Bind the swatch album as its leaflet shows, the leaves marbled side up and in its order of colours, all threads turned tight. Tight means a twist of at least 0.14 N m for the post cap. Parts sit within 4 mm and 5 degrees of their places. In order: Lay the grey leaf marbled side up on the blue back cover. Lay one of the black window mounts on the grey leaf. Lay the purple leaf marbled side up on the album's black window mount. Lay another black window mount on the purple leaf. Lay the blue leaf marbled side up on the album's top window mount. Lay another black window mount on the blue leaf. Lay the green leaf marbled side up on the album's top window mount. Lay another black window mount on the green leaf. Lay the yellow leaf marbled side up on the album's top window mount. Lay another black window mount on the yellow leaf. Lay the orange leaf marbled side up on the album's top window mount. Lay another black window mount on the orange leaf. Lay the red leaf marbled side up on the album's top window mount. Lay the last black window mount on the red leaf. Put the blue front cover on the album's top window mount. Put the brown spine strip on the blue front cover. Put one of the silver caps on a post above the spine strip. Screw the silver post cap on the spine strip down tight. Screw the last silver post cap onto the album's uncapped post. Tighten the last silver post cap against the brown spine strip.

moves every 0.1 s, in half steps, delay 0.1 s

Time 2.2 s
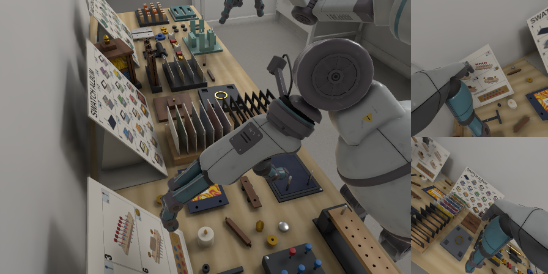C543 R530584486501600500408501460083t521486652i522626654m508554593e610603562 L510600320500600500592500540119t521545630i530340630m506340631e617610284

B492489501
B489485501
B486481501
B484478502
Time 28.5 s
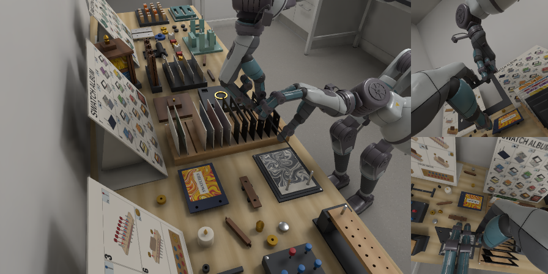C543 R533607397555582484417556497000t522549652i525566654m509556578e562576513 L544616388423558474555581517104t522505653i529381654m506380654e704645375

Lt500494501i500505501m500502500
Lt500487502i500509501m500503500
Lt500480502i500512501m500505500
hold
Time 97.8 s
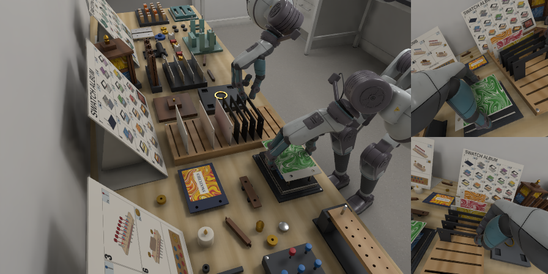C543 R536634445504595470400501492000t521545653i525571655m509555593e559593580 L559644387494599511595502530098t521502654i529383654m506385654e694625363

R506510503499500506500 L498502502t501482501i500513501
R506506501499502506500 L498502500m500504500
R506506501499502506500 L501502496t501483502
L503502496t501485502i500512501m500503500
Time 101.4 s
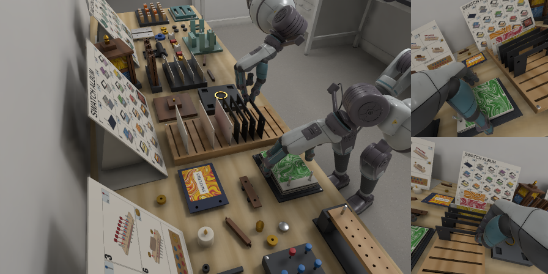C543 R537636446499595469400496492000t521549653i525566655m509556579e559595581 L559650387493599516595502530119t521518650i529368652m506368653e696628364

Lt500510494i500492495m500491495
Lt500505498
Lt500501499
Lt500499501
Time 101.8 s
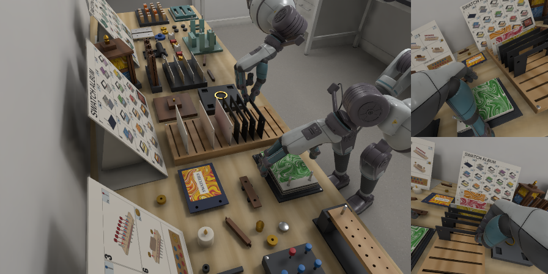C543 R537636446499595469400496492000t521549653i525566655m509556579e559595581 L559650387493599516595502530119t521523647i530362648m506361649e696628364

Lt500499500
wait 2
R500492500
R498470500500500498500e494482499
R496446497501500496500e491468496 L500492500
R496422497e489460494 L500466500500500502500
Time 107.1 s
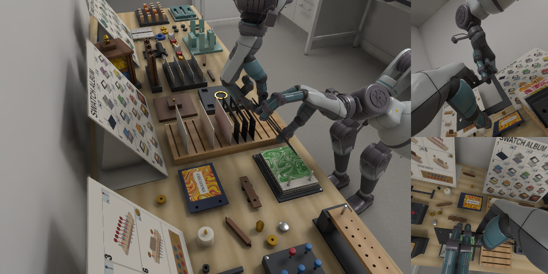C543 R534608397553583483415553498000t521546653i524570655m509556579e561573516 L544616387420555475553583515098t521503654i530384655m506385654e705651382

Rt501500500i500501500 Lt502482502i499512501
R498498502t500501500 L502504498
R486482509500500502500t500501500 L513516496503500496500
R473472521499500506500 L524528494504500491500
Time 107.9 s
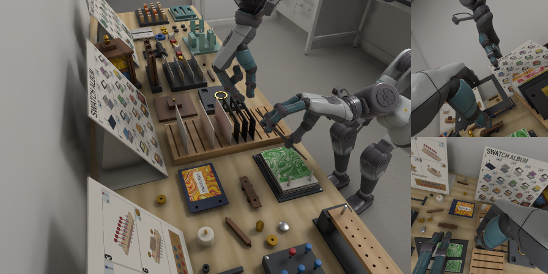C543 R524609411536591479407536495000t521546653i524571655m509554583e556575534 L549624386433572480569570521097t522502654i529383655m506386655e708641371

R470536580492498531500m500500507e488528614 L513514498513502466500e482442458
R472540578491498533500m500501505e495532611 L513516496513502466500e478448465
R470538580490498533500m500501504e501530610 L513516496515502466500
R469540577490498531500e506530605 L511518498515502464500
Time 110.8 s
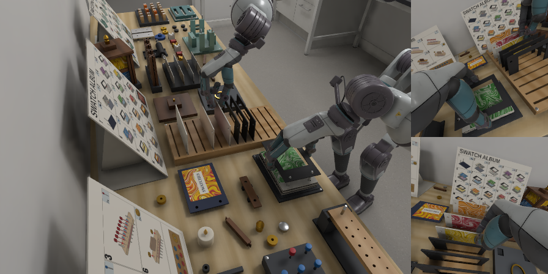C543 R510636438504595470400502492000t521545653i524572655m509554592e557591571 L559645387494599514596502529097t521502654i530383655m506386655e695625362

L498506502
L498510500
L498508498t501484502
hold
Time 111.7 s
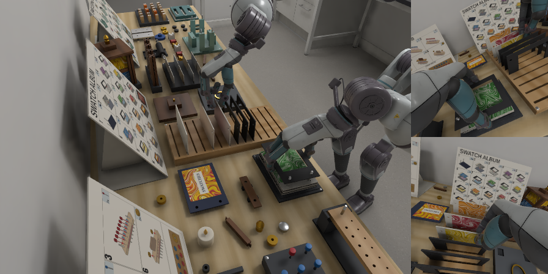C543 R510636438504595470400502492000t521546653i524570655m509554592e557591571 L559648387494599515596502529097t521502654i530383655m506386655e696626363

Rt500504501 L500516500504500503500
Rt501502499i501496498 L500510498
Rt501509497i502489496m500500498 L500506498
Rt502515493i503483493m500499496
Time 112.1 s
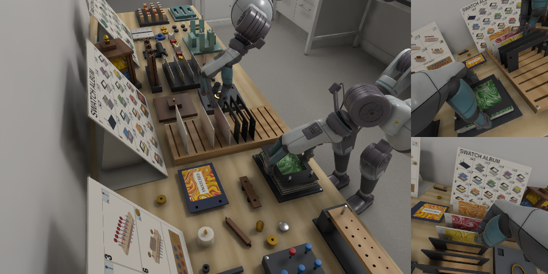C543 R510636438504595470400502492000t521548653i525567655m509554592e557591571 L559650387492598516596503529097t521502654i530383655m506386655e697627363

Rt502517493i503482493
Rt502517494m500500496 Lt502483501
Rm500500496
Rm500500496 Lt501487501i500510501
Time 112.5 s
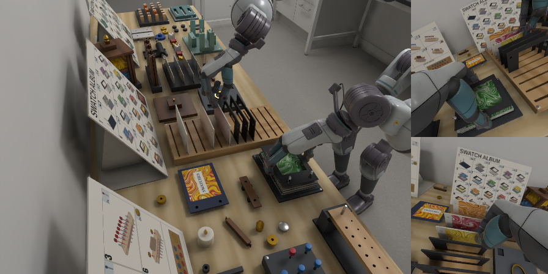C543 R510636438504595470400502492000t521549653i525566655m509554586e557591571 L559650387492598516596503529097t521502653i530383655m506386655e697627363

Rm500500496 Lt500496501i500503501m500501500
Lt500501500i500499500m500499500
Rm500500496
Lt500500501m500499500
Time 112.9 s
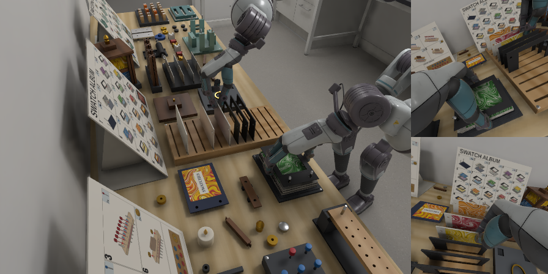C543 R510636438504595470400502492000t521549653i525566655m509554582e557591571 L559650387492598516596503529101t521504653i530382655m506385654e697627363

Lt500501501i500499500m500499500
Rm500502498 Lt500502500i500497500m500496500
Lt500506499i500496501m500491500
Lt500510497i500494500m500487500
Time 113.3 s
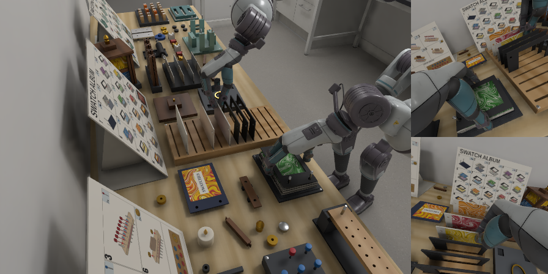C543 R510636438504595470400502492000t521549653i525566655m509556579e557591571 L559650387492598516596503529108t521507653i530378655m506380655e697627363

Lt500512495i500489497m500487498
Lt500512494i500488495m500488496
Lt500511494i500489494m500490495
Lt500505497
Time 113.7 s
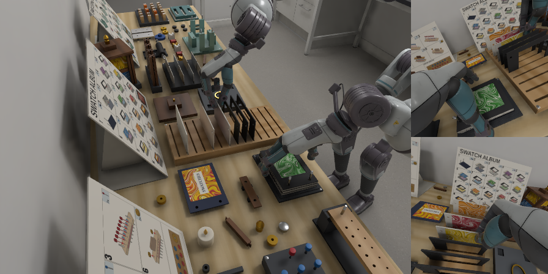C543 R510636438504595470400502492000t521549653i525566655m509556578e557591571 L559650387492598516596503529119t521522647i530365651m506364651e697627363

hold
Lt500499500
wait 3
R500496500
R502476500e496482501
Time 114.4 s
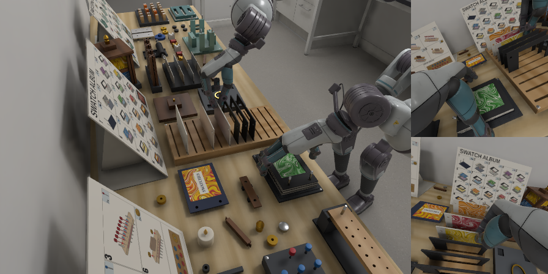C543 R510635438504595470400502492000t521549653i525566655m509556578e557591571 L559650387492598516596503529119t521523646i530362648m506361649e697627363

R504450503500500502500e495472507 L500494500
R504424503499500504500e493466503 L502470500
R502408502e492460498 L502446500497498504500
R502398500500500502500e493454496 L504434503491498515500
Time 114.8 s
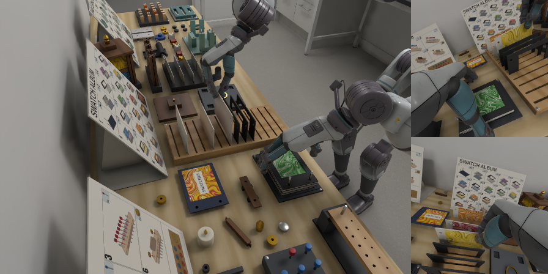C543 R510621438502595470400500492000t521549653i525566655m509556578e555584571 L559644387491598516595504530119t521523646i530362648m506361649e696626362

R500398498500500498500e492452488 L506434503487498526500
R503416482504500489500e492454468 L507442504486498532500
R509444467507500477500 L507450504483498533500
R509476455508500469500 L506454501483496533500
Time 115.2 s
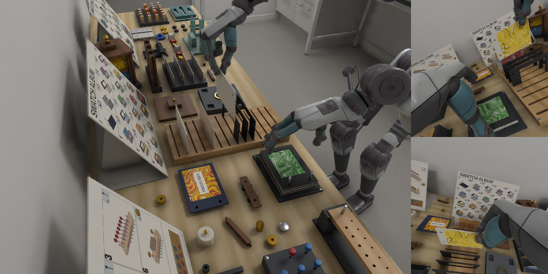C543 R512603435510595472401508493000t521549653i525566655m509556578e554575564 L559630387470595504591528529119t521523646i530362648m506361649e704626361

R508502451511500465500t503517494 L506456503483496533500
R508512449511502465500 L504456503483496533500e536516505
R508510449509502465500 L506456503483498533500
R513512445509502465500 L507454504483498533500
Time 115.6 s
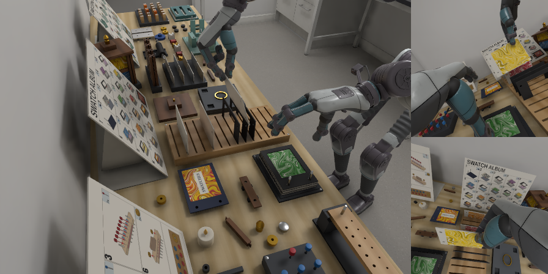C543 R515604424535591478406535495000t521549653i525566655m509556578e554573546 L559620387447585491581553526119t521523646i530362648m506361649e711629362

R520514441509502465500 L506454503483496533500
R537514428507502475500e516488407 L500460502483496533500
R553512419505500487500 L493468505483496533500
R560506420503500494500 L472488509486498530500
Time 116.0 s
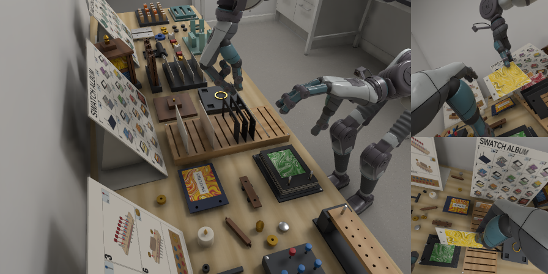C543 R524607409553583483415553498000t521549653i525566655m509556578e558571526 L559610387429568480564574520119t521523646i530362648m506360649e715638368

R556504432 L455508514487498524500
R540504453 L455518512491498517500
R522504472 L467518510
R511500488 L483510505499500504500
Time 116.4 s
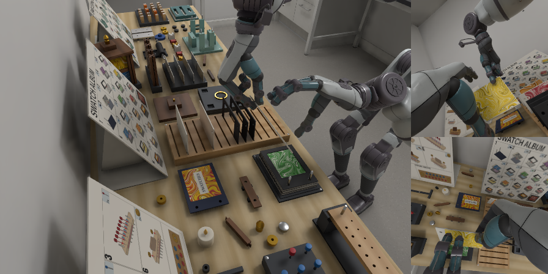C543 R533608398553583484416554499000t521549653i525566655m509556578e561572516 L550612389422557475555582516119t521523646i530362648m506361649e709649378

R505498495
hold
L500500502
hold
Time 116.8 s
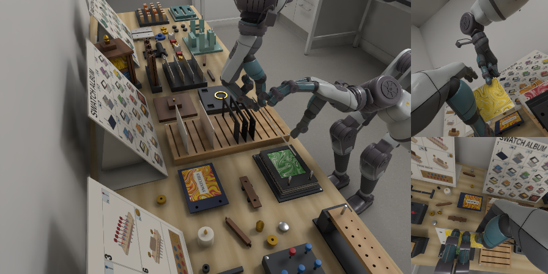C543 R534607397553583483416553498000t521549653i525566655m509556578e561572515 L549612389421556475554583516119t521523646i530362648m506361649e709649379

hold
L482512497500498500500t500499501i500501501m500502501
L469522492500496500500t500496503i500504503m500505503e474512517
L473520493500496500500t500492505i500508505m500508505e479510514
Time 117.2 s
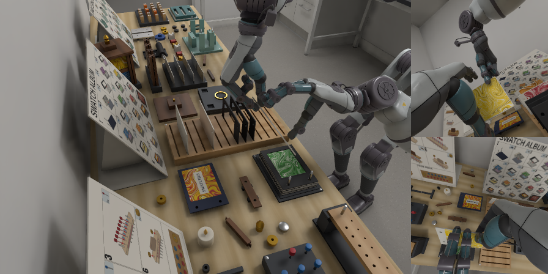C543 R534607397553583483415553498000t521549653i525566655m509556578e561572515 L546615388422556474554583517119t521522647i530363649m506363650e706651381

L484510497t500490505i500510505m500510504e488506510
R502500500 L494504499t500489504i500511503m500511502e495504505
Lt501489503i500511502m500511501e498500502
Lt500491501i500510500m500511500
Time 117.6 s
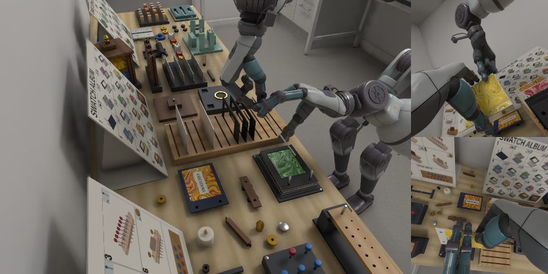C543 R534608397553583483416553498000t521549653i525566655m509556578e561572516 L544616388422556473554583517112t521509653i530377655m506376654e704652382

Lt500496500i500504500m500505500
Rt504517494i503484494 Lt500509498i500504500m500504500
Lt501495501i500502500m500501500
L500500500t501484502i500507501m500504500
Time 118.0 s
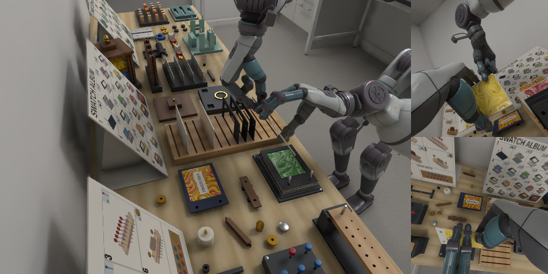C543 R534608397553583483416554499000t522549653i525566655m509556578e561572516 L544616388422556473554583517106t521510653i530384655m506383654e704652382

Lt501475502i500511501m500506500
Li500512501
Lt501481502i499514501m500508500
Rt503513495i502487495
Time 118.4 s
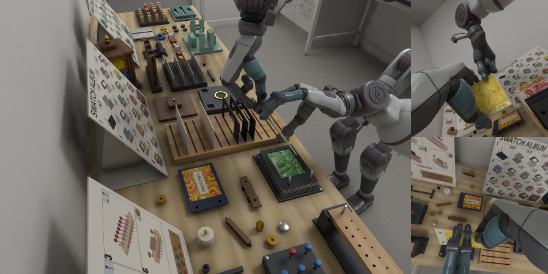C543 R534607397553583483416553498000t522549653i526566655m509556578e561572516 L544616388422556474554583517098t521503653i530384655m506384655e704652382

Rt501504499i500496499 Lm500506500
Rt500499500i500501500 Lt501480502
hold
Rt500499500i500501500
hold
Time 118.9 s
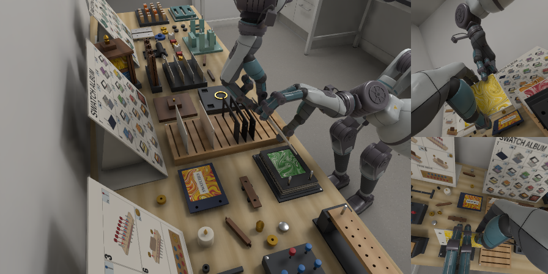C543 R534608397553583483416554498000t521547653i525568655m509556578e561572516 L544616388422556474554583517098t521503653i530385655m506385655e704652382

Rt501498500i500502500
hold
Rt500499500i500501499
Rt500501500
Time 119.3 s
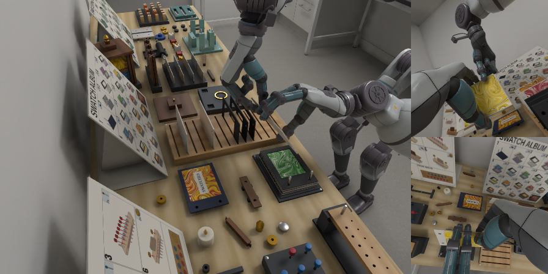C543 R534608397553583483416554498000t522546653i525570655m509556578e561572516 L544616388422556474554583517098t521503653i530385655m506385655e704652382

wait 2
R498496502 L502504500
R488482510500500502500 L513516496501500496500
R479472522497500506500 L524528494504500489500
R484490552495498515500e478502571 L524528494508502479500
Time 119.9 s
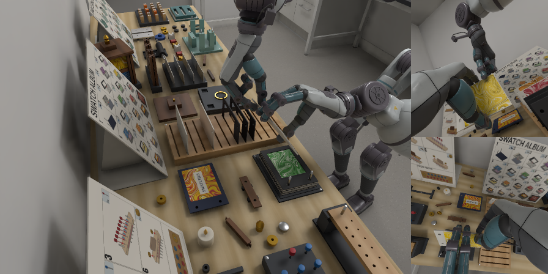C543 R532605398552584483415553498000t522547653i525570654m509556578e560570518 L546619387423558474556581518098t521503653i530384655m506386655e707651380

R495522578493498525500t499499500i499501500m500499506e469520614 L517520497512502470500
R500538594492500529500m500498509 L512514500515502466500
R502540594492500529500m500498509 L510514500515504464500
R503540590493498527500t500499500m500500506 L511514496513504464500
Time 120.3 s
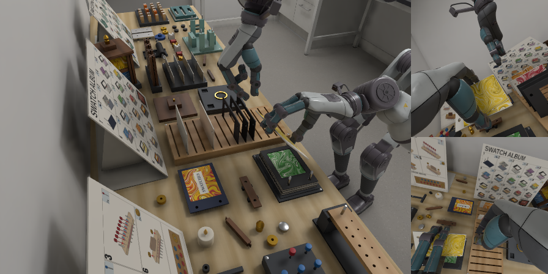C543 R529611418532592478405532495000t521546653i524571654m509554587e554576544 L550625387440578483574563524097t521503653i530384655m506386655e706639370

R503540588493498527500m499501505 L513514494515504464500e477444463
R503540590492498529500 L511516496515502464500e474450468
R503540588493498527500m500500503 L511516498515502466500
R502548572494498521500e513526590 L511516498515504466500
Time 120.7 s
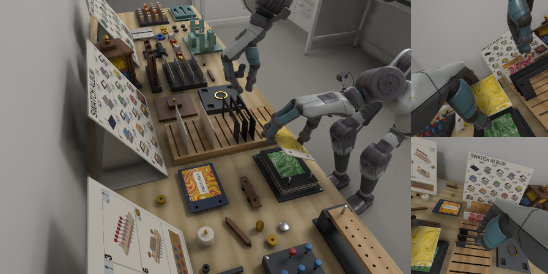C543 R529620437511595472401510493000t521545653i524571654m508555592e555583569 L554629387461592493588539528097t521503653i530384655m506386655e701629363

R501552547495498513500e512522562 L509514496515504466500
R500542520498500508500e508518532 L509518494515502464500
R499530504e504514511 L509522496513502464500
R500514498 L507524495512504468500
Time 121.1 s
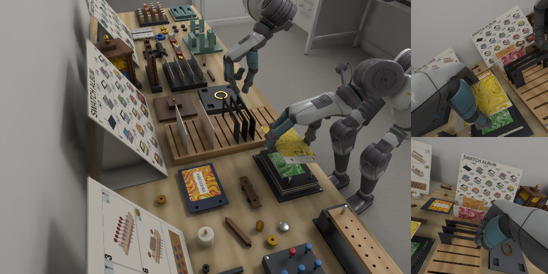C543 R529628443504595470400502492000t521545653i524571654m509554593e557587578 L557633387483599503594515529097t521503653i530384655m506386655e693623361

R500506500 L507526497511502474500
L504526499507500485500t502480502i500513501m499503500
L502524500
L500516498
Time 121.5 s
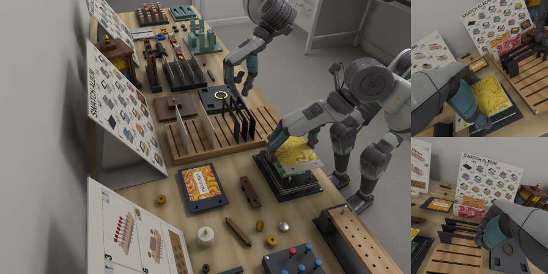C543 R529629443505595470400502492000t521545653i524571654m509554593e557587578 L559639387499599510596498528097t521503654i530384655m506386655e690622362

L500508500
L500502500
hold
hold
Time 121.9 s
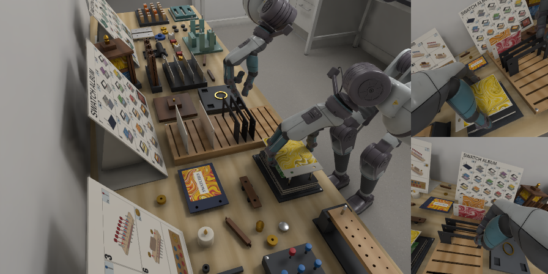C543 R529629443505595470400502492000t521545653i524571654m509554593e557587578 L559640387498600510596499528097t521503654i530384655m505386655e690623362

hold
hold
R502500500
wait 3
R500514500 L500510500506500501500
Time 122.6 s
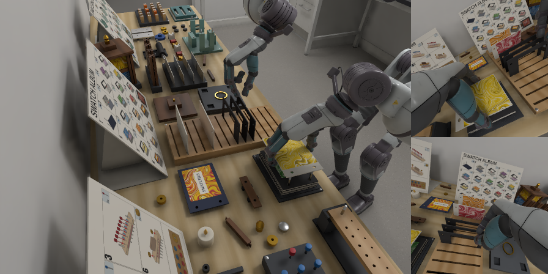C543 R529629443505595470400502492000t521545653i524571654m509554593e557587578 L559640387498600510596499528097t521503654i530384655m505386655e690623362

R500526500 L502520500509500504500
R500528500 L500522498
R502518500500500502500 L500514500
R506512501499500506500 L498506502502500500500
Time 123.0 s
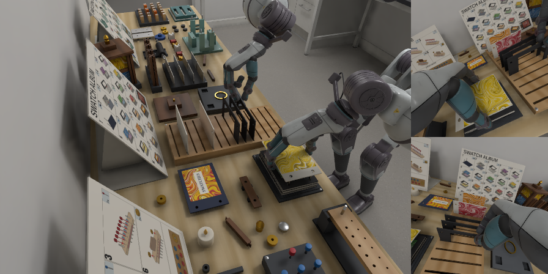C543 R529634443504595470400501492000t521545653i524571654m509554593e558590578 L559644387497599514596499528097t521503654i530384655m505386655e693625363

R508510502497500506500
R506508501497500506500
R504506503499500506500 L500502498
L503502496t501481501m501504500
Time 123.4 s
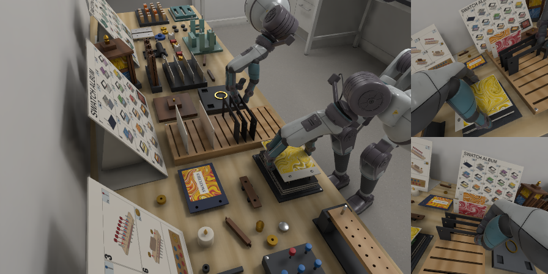C543 R530636444500595469400497492000t521545653i524571654m509554593e558592579 L558644387497599515596499528097t521503654i530384655m505386655e693625363

L504502499
L502500502
R500500500 L499502504t500483501i499512501
L498506502t500485501i499511501m500502499
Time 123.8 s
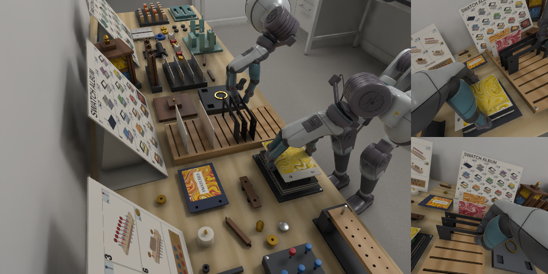C543 R530636444499595469400497492000t521545653i524571654m509554593e558592579 L559645387497599515596499528097t521502653i530384655m506386655e693626363

L498510500t500486502i499510501m500502500
Lt501488502i500509501m500501500
Lt501489501i500508501
Lt501487501i500511501m500502500
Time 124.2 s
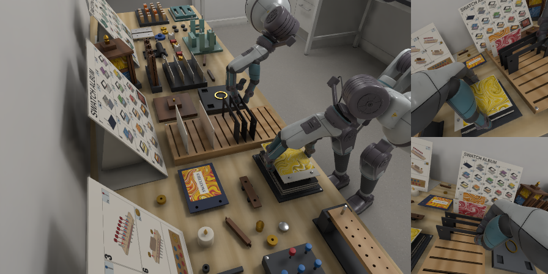C543 R530636444500595469400497492000t521545653i524571654m509554593e558592579 L559646387497599515596499528098t521503653i530383655m506386655e693626363

Lt501484501i499513501m500503500
hold
L500502500t501487502i499509501m500502500
Rt500504500i500497500 L500508498502500500500t501489502i500508501
